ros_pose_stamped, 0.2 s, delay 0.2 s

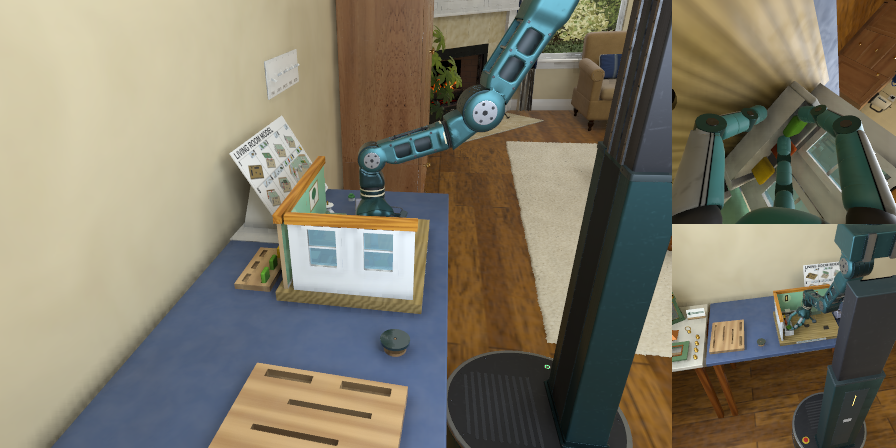R 444 169 68, -19 68 -71, -20 68 70, 43, tips 0 -32 152, 24 14 154, -25 14 155. Base. Camera 335 1107 631, 19 -87 -44, -98 -20 -5
pose: {position: {x: 0.4442, y: 0.1688, z: 0.0675}, orientation: {x: 0.127, y: -0.916, z: -0.378, w: 0.049}}
gripper: {position: 0.0426}
thumb: {thumb_x: 0.0000, thumb_y: -0.0319, thumb_z: 0.1524}
index: {index_x: 0.0242, index_y: 0.0140, index_z: 0.1539}
middle: {middle_x: -0.0250, middle_y: 0.0144, middle_z: 0.1553}
base: {forward: 0.0000, left: 0.0000, turn_left: 0.000}

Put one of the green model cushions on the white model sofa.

pose: {position: {x: 0.4426, y: 0.1690, z: 0.0747}, orientation: {x: 0.127, y: -0.917, z: -0.376, w: 0.051}}
gripper: {position: 0.0389}
thumb: {thumb_x: 0.0000, thumb_y: -0.0320, thumb_z: 0.1524}
index: {index_x: 0.0228, index_y: 0.0133, index_z: 0.1538}
middle: {middle_x: -0.0224, middle_y: 0.0125, middle_z: 0.1550}
